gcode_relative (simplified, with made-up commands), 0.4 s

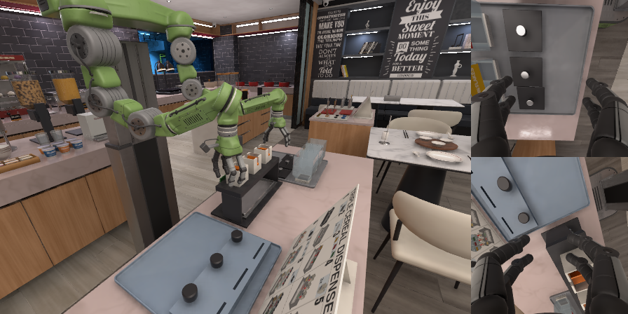R 507 -99 223, -3 1 -100, -91 40 3, 59, tips 18 -38 146, 18 36 146, -18 36 146, -18 -37 146. L 437 503 149, 0 0 -100, -100 0 0, 118, tips 18 66 147, 18 -67 147, -18 -67 147, -18 67 147. Base. Camera 863 -608 559, -50 77 -39, 85 53 -3

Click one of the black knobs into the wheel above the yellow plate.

T1 G91 G1 X24.9 Y-86.2 Z-31.2 A-0.3 B-0.4 C-16.4 S58.2
T1 M100 (thumb) 0.0 -0.1 -0.1
T1 M100 (index) 0.0 0.5 -0.2
T1 M100 (middle) 0.0 -1.0 -0.3
T1 M100 (ring) 0.0 0.6 -0.4
T2 G91 G1 X0.2 Y0.3 Z-0.3
